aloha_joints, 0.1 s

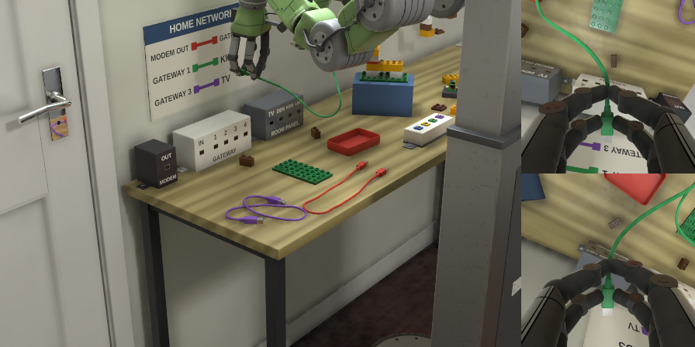R joints -15 -33 82 67 126 137 25, 456 -108 240, 14 0 -99, -45 89 -7, 0, tips 18 -2 147, 18 7 147, -18 11 146, -18 -12 145. L joints -13 -25 64 81 59 -149 -3, 450 117 228, 12 0 -99, -22 97 -3, 0, tips 18 5 147, 18 -7 147, -18 -12 146, -18 11 146. Torso joints 810. Base. Camera -725 1356 756, 62 -67 -42, -74 -67 -2
[-0.235, -0.430, 1.120, 1.405, 1.036, -2.604, -0.057, 0.00, 0.018, 0.005, 0.147, 0.018, -0.007, 0.147, -0.018, -0.012, 0.146, -0.018, 0.011, 0.146, -0.261, -0.578, 1.428, 1.164, 2.198, 2.388, 0.439, 0.00, 0.018, -0.002, 0.147, 0.018, 0.007, 0.147, -0.018, 0.011, 0.146, -0.018, -0.012, 0.145, 0.810, 0.000, 0.000, 0.000]

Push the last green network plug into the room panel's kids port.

[-0.176, -0.463, 1.162, 1.403, 1.034, -2.597, -0.234, 0.00, 0.018, -0.030, 0.121, 0.018, 0.040, 0.107, -0.018, 0.033, 0.111, -0.018, -0.034, 0.110, -0.290, -0.586, 1.396, 1.224, 2.161, 2.439, 0.678, 0.00, 0.018, 0.033, 0.120, 0.018, -0.039, 0.107, -0.018, -0.034, 0.110, -0.018, 0.032, 0.112, 0.808, 0.000, 0.000, 0.000]
